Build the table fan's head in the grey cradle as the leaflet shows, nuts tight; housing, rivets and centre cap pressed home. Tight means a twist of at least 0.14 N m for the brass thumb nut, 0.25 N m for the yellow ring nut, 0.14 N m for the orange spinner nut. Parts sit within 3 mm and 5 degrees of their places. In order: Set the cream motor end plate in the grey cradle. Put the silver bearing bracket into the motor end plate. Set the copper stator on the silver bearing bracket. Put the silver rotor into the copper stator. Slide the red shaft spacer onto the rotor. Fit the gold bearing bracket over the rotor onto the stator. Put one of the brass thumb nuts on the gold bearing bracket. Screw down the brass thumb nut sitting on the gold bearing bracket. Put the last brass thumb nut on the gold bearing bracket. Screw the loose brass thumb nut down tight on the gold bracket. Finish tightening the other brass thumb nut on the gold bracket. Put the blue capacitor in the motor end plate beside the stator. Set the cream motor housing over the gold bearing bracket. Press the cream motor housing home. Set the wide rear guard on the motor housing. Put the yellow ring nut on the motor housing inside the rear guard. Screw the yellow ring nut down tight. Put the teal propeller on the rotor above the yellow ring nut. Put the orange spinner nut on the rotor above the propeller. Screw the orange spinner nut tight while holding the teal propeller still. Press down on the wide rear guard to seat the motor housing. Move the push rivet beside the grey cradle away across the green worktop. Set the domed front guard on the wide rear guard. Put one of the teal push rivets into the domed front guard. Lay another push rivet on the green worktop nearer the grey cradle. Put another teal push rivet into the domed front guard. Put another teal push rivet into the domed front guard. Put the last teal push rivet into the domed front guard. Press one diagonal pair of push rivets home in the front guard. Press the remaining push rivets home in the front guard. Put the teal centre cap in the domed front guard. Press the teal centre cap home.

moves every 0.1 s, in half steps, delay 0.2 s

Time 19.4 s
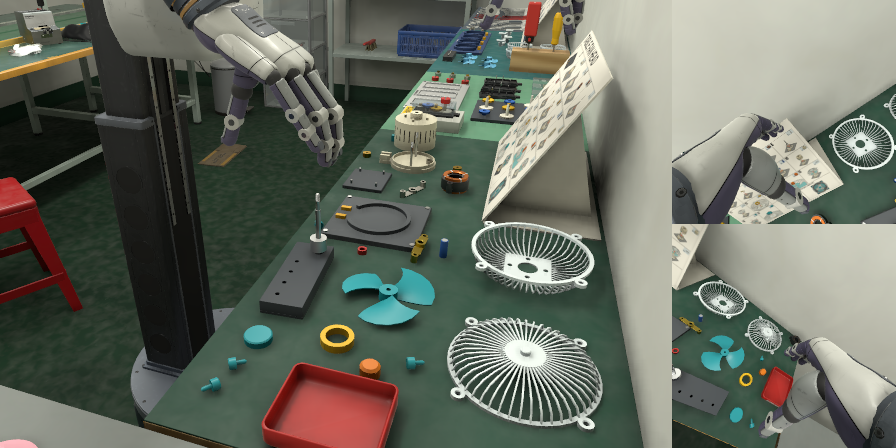C529 R485548385500600500595500467096t515488623i521606624m504606625r487607622l472604602e413437410 L570530458500600500405500532096t515512623i521394624m504394625r487393622l472396602e543511544

hold
B500495500
B500482500
B500467500
B500455500
B500449501
B500451501
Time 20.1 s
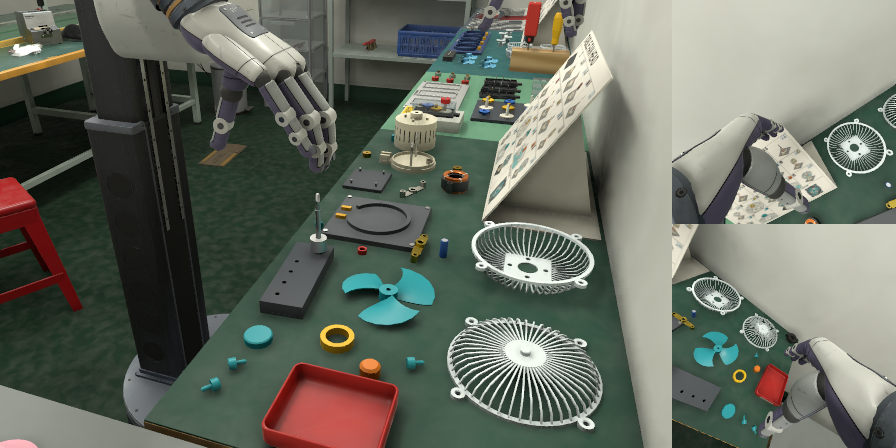C529 R483547377500600500595500467096t515488623i521606624m504606625r487607622l472604602e410437404 L567529450500600499405500532096t515512623i521394624m504394625r487393622l472396602e541511537

B500462500
B500478500
hold
hold
hold
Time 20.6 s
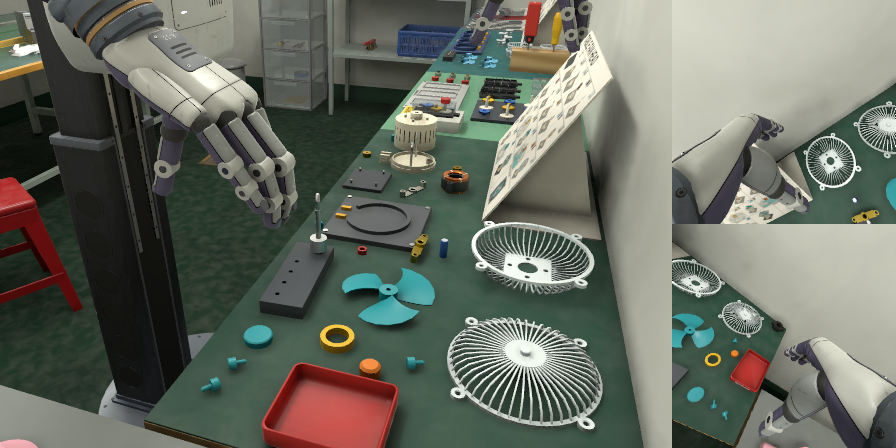C529 R475548355500600501595500467096t515488623i521606624m504606625r487607622l472604602e403437382 L560530428500600501405500532096t515512623i521394624m504394625r487393622l472396602e533511516

hold
hold
hold
hold
hold
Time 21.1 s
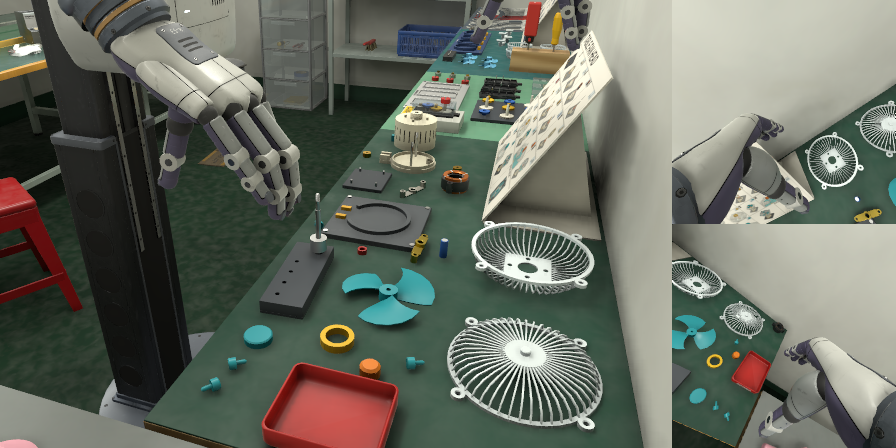C529 R476548357500600500595500467096t515488623i521606624m504606625r487607622l472604602e404437383 L561530430500600500405500532096t515512623i521394624m504394625r487393622l472396602e533511517

hold
hold
hold
hold
R500498500
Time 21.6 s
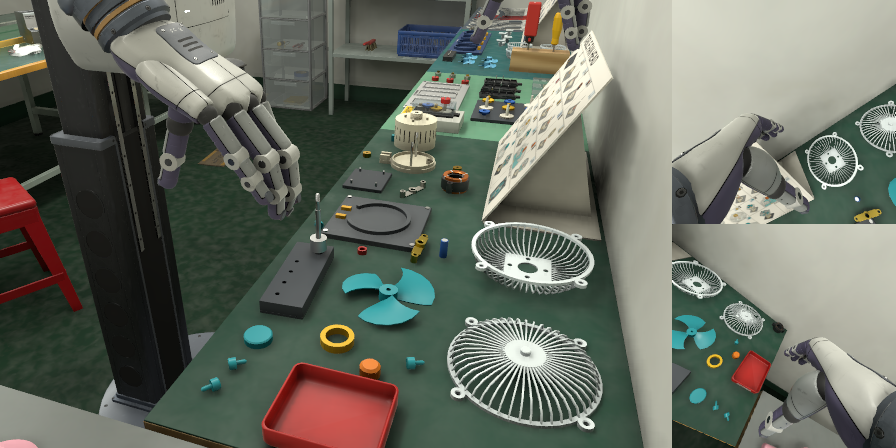C529 R476548357500600500595500467096t515488623i521606624m504606625r487607622l472604602e403437383 L561530430500600500405500532096t515512623i521394624m504394625r487393622l472396602e533511516

R502496498500500496500
R503494494499502494500
R503492490499502490500
R503490486499502488500
R504488483499502486500
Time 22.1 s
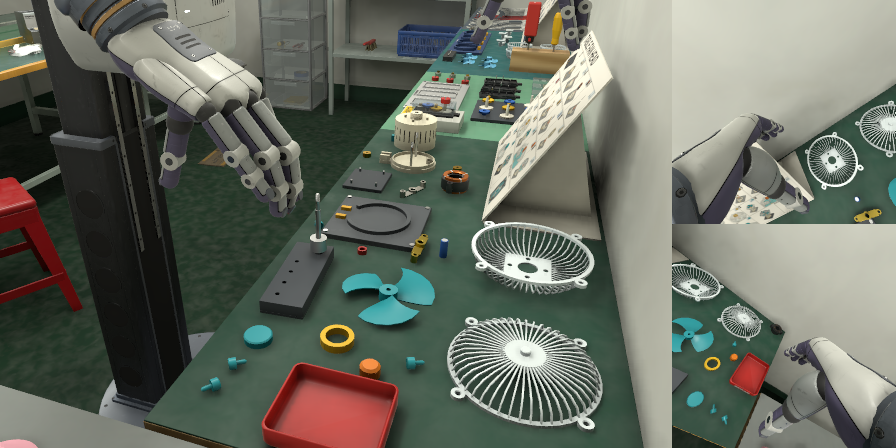C529 R477547356503600500594497467096t515488623i521606624m504606625r487607622l472604602e401438382 L561530430500600500405500532096t515512623i521394624m504394625r487393622l472396602e533511516

R506488483498502484500
R508488483498504484500
R508490481498504482500e444546477
R508490479498504482500e439556474
R506494479498504482500e439564474
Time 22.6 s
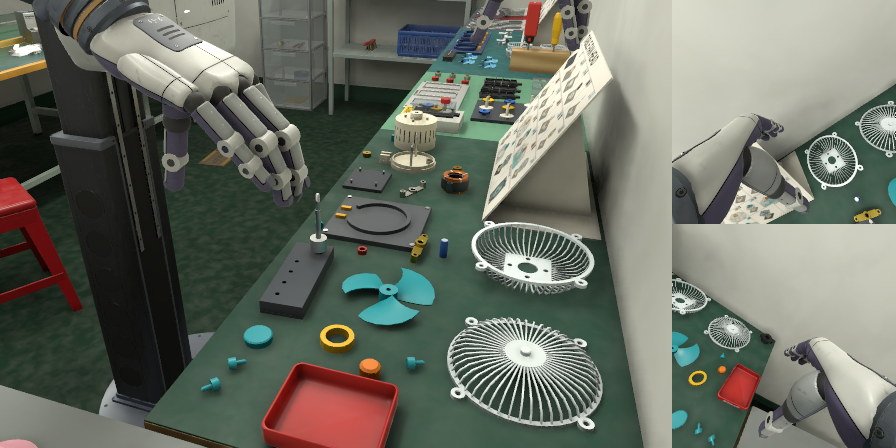C529 R479544352516599498592484465096t515488623i521606624m504606625r487607622l472604602e391445378 L561530430500600500405500532096t515512623i521394624m504394625r487393622l472396602e533511516

R508498479498506484500e445568473
R510502483499506486500e451576473
R515506488501504488500e459578472
R520510494501500488500e467584471
R524514502503498490500e477586470
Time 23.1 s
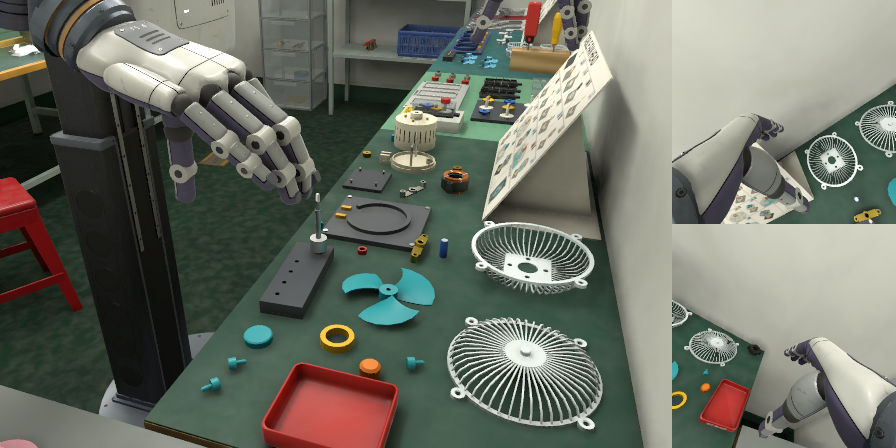C529 R481543347530595497587471461096t515488623i521606624m504606625r487607622l472604602e377461371 L560530430500600500405500532096t515512623i521394624m504394625r487393622l472396602e533511516

R531516511503494494500e487588469
R538518520504490496500e499588468
R545516530504486498500e511586467
R548516539502482500500e521580468
R549514547500478504500e531572469
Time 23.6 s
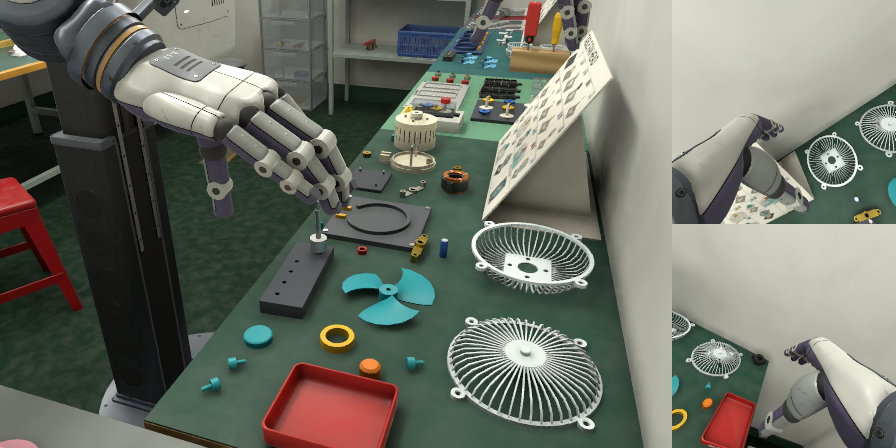C529 R489546349537593501587466464096t515488623i521606624m504606625r487607622l472604602e372483363 L560530430500600500405500532096t515512623i521394624m504394625r487393622l472396602e533511516

R547514552501474506500e541558472
R544512556501472508500e548546473
R538512559499470510500e548540475
R534508561497466512500e550530475
R526506562495464513500e552522479
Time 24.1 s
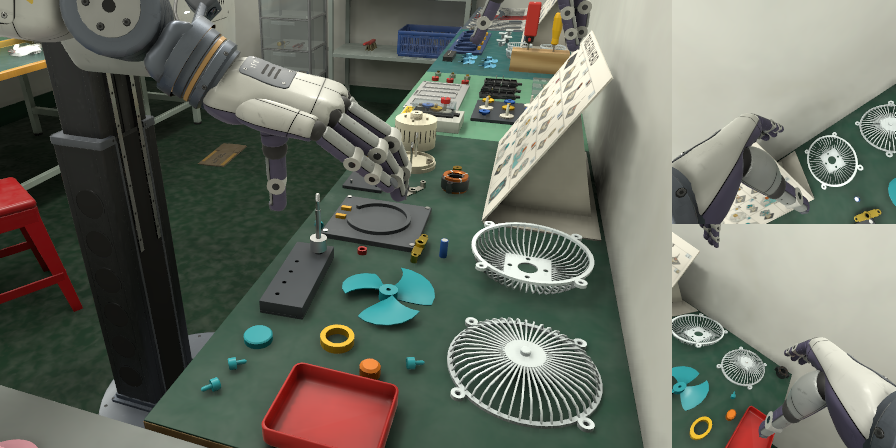C529 R501550363531595510594471483096t515488623i521606624m504606625r487607622l472604602e380500356 L561530430500600500405500532096t515512623i521394624m504394625r487393622l472396602e533511516

R522502560493462513500e553514483
R518498559491462513500e551510485
R513494555491460511500
R509492551491462511500
R505488546491464511500
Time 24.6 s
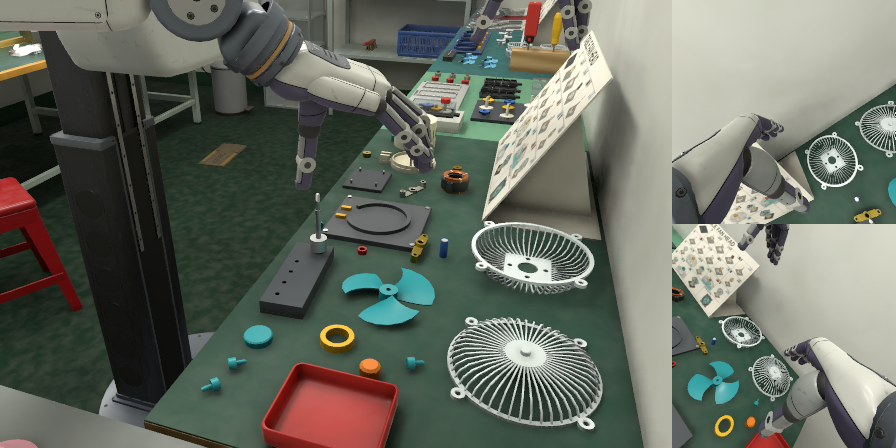C529 R506551378516598512597482517096t515488623i521606624m504606625r487607622l472604602e394505351 L561529430500600500405500532096t515512623i521394624m504394625r487393622l472396602e533511516

R502486542491464509500
R497484534491466507500
R495486531491470507500e530442497 Le502500500
R494486525491474507500e526430499
R494486521491474507500e524434500
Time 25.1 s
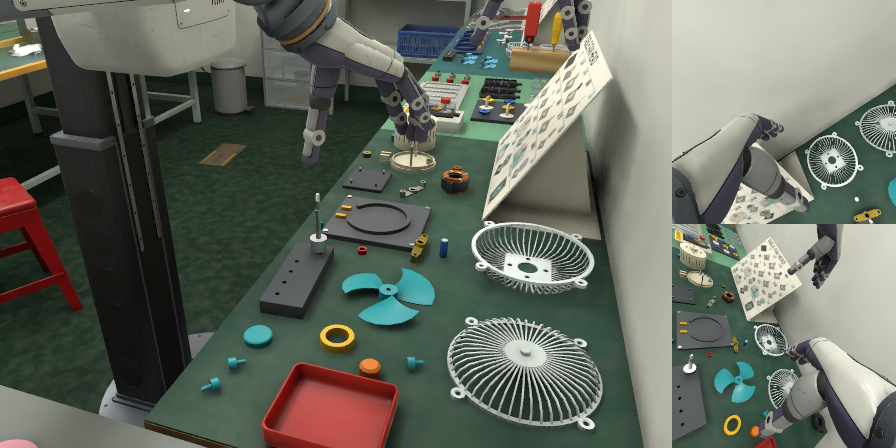C529 R506548389506600507588492547096t515488623i521606624m504606625r487607622l472604602e405507349 L561530430500600500405500532096t515512623i521394624m504394625r487393622l472396602e533511516

R492484517491472507500e520448500
R491480513490476505500e518458502
R495488509494484503500
R497496506496492502500
R498498502498496502500
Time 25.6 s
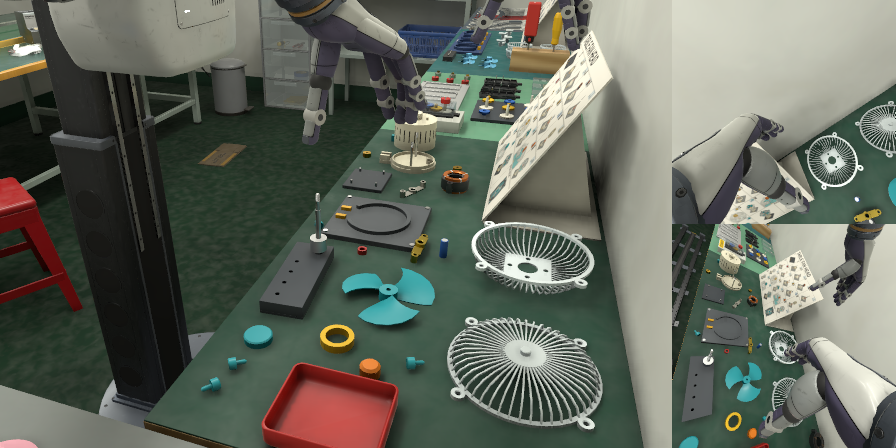C529 R505545393501600501577499563096t515488623i521606624m504606625r487607622l472604602e410496349 L561530430500600500405500532096t515512623i521394624m504394625r487393622l472396602e533511516

hold
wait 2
Lr500502500
Li501500500m501500500r500520501l501508504
R500500500 Li502500500r501552487l503537506
Lm502500500r502563457l507561486
